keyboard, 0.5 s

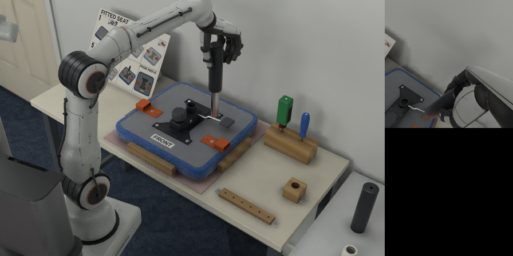R 82 910 1470, 2 100 0, 62 -1 78, 38, tips 22 36 177, 30 97 178, 6 96 178, -18 90 173, -39 92 155. Base. Camera 1298, 0 64 77, 100 0 0

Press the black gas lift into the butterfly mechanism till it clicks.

> a74 r13 w71 x15
